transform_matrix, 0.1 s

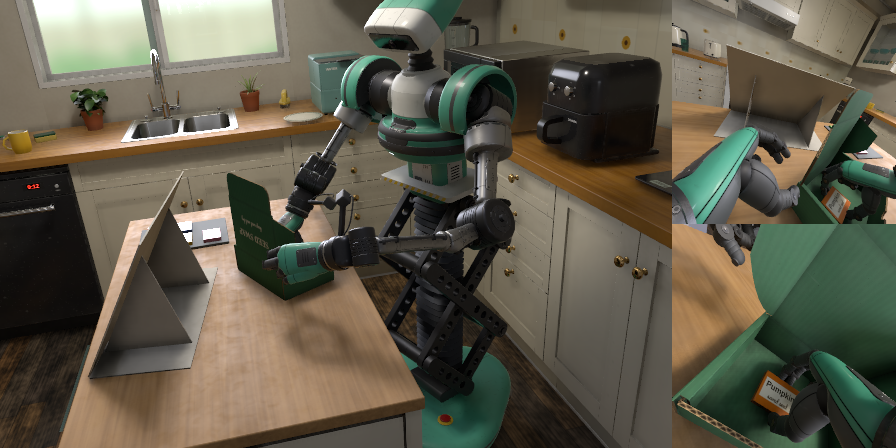R 491 21 877, 1 1 -100, 100 7 1, 45, tips 15 17 124, 24 77 125, 6 77 125, -10 43 56, -22 41 51. L 563 175 983, -20 -81 -55, -94 31 -12, 40, tips 15 -20 124, 24 -75 125, 6 -74 125, -10 -41 66, -22 -40 59. Base. Camera 1056 1147 1516, -49 -78 -39, -82 56 -8
right matrix: -0.071 0.997 0.009 0.491 0.997 0.071 0.015 0.021 0.014 0.010 -1.000 0.877; gripper: 0.045; thumb: 0.015 0.017 0.124; index: 0.024 0.077 0.125; middle: 0.006 0.077 0.125; ring: -0.010 0.043 0.056; little: -0.022 0.041 0.051
left matrix: -0.271 -0.942 -0.198 0.563 -0.494 0.312 -0.812 0.175 0.826 -0.122 -0.550 0.983; gripper: 0.040; thumb: 0.015 -0.020 0.124; index: 0.024 -0.075 0.125; middle: 0.006 -0.074 0.125; ring: -0.010 -0.041 0.066; little: -0.022 -0.040 0.059
base: 0.000 0.000 0.000

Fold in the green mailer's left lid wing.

right matrix: -0.070 0.997 0.012 0.492 0.998 0.069 0.012 0.020 0.011 0.013 -1.000 0.869; gripper: 0.030; thumb: 0.018 0.029 0.122; index: 0.023 0.072 0.125; middle: 0.006 0.072 0.124; little: -0.021 0.042 0.052
left matrix: -0.304 -0.930 -0.208 0.588 -0.502 0.342 -0.795 0.166 0.810 -0.137 -0.570 0.983; thumb: 0.015 -0.019 0.124; little: -0.022 -0.039 0.059
